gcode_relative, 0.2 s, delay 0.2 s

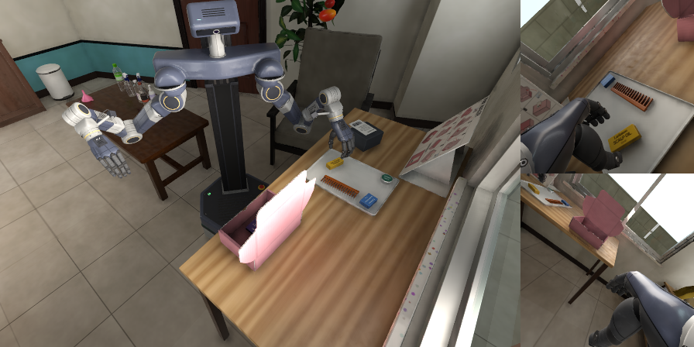R 351 -420 933, 13 11 -98, 76 63 17, 84, tips 15 -3 124, 21 96 126, 4 96 125, -12 98 122, -27 97 106. L 329 466 868, 0 0 -100, -92 -39 0, 62, tips 15 -8 124, 21 -86 125, 4 -85 126, -12 -86 122, -27 -88 109. Base. Camera 1174 13 1621, -71 9 -70, 15 99 -2

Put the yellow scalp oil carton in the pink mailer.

T1 G91 G1 X0.0 Y0.0 Z0.0 A0.0 B0.0 C0.0 S83.8
T2 G91 G1 X0.2 Y0.6 Z-21.4 A0.0 B0.0 C0.0 S50.4
T2 M100 (thumb) 0.0 -1.2 0.0
T2 M100 (index) 0.0 2.3 0.0
T2 M100 (middle) 0.0 2.2 0.0
T2 M100 (ring) 0.0 1.8 0.0
T2 M100 (little) 0.1 2.8 0.1
